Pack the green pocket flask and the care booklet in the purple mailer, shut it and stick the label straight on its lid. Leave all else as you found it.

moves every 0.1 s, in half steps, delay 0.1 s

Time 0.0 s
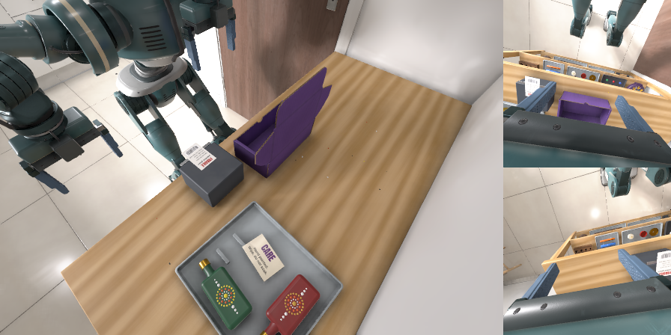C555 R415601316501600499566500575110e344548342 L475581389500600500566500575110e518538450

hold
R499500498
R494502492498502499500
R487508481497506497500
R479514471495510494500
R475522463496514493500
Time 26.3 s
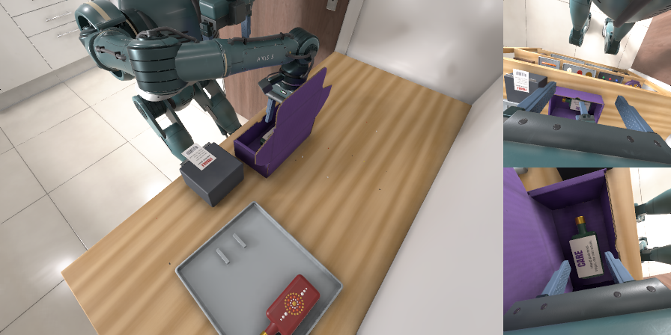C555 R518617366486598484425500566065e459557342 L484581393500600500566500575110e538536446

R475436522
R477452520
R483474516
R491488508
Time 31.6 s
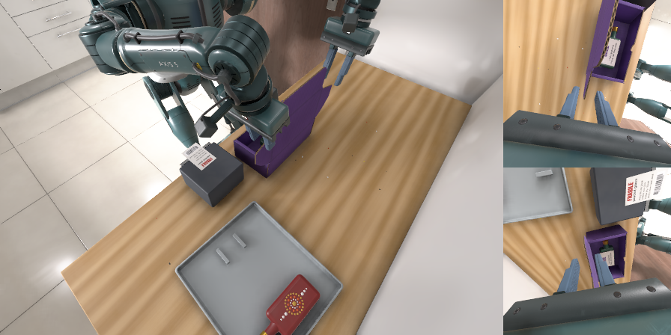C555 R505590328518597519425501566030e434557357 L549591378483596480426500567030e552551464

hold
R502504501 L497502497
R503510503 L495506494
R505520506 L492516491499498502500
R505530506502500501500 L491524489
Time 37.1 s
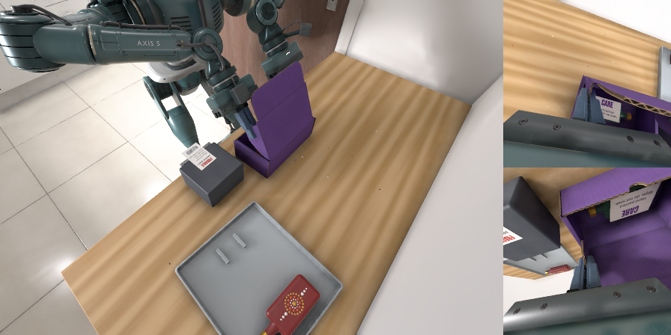C555 R501604344549573453572496569002e402552351 L531605380551574456438496421002e533526461

R491522510478500475500 L489518507476498474500e489518467
R491524508480500475500 L492520506478500475500e492526462
R491522508482500478500 L493518504480500477500e501536463
R494520507483500480500 L493516504481500480500e504542464
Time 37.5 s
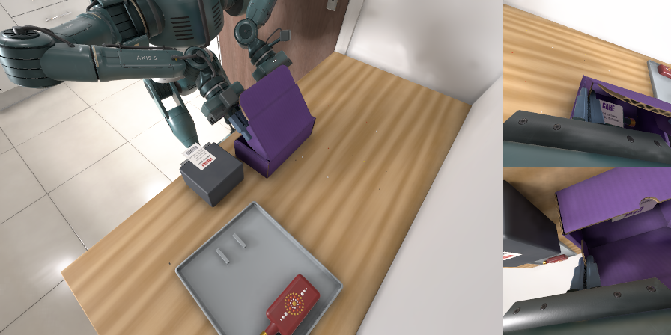C555 R499609345563551441571494570002e398562349 L529610382565552444438494422002e531531452

R496514505488500484500 L495510503486500485500e506536473
R497510503495500490500 L496506501490500491500e506524485
R499506504
R499504502500498500500
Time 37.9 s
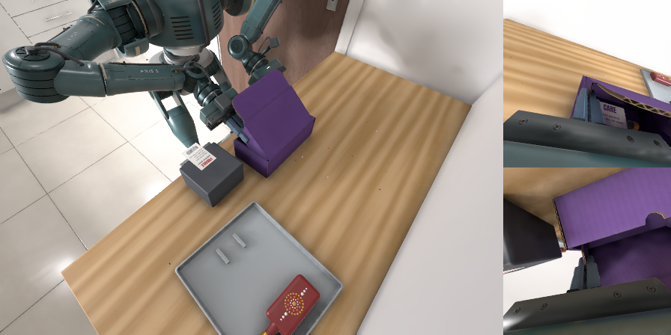C555 R498611346567539437571493570002e398566348 L528612382570540440438493422002e532537448

hold
hold
L501500498500500500540
L501500498500500500540
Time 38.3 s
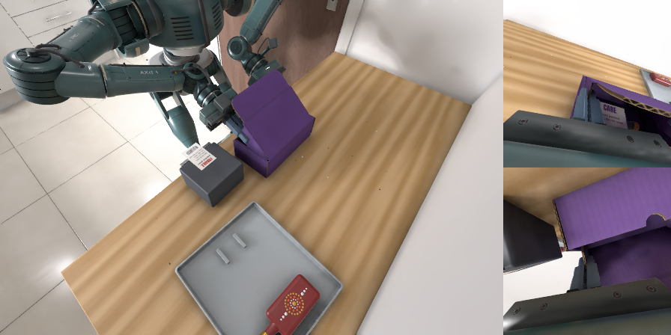C555 R498611346567538437571493571002e398566348 L528612382570539440438493422002e531537448

L500500500500502500540
L500500500500502500540
L500500500500500500540
L500500500500498500540
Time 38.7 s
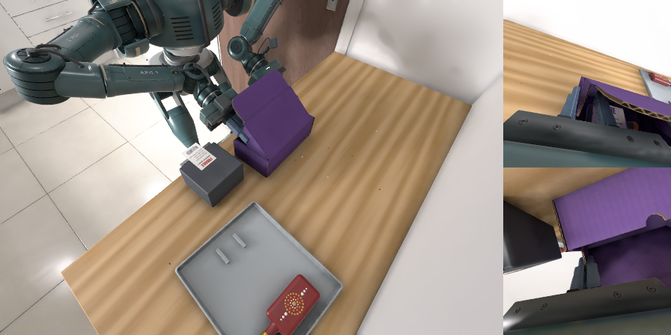C555 R498611347568538437570493571002e398566348 L528612382569539440437492423033e532537448

L500500500500500500540
L500502500500500500540
L500502500500500500540
L500500500
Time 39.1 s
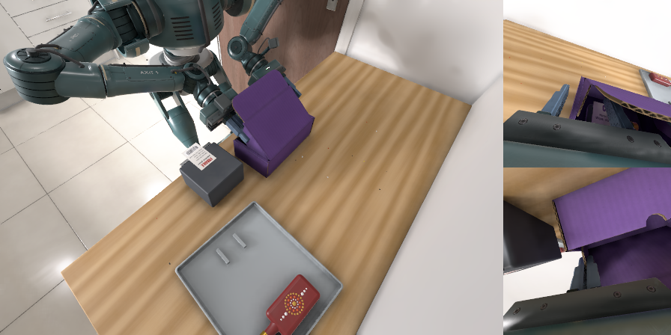C555 R498611347568538437570493571002e398566348 L528612382570539440437492423069e532537448

hold
hold
hold
hold
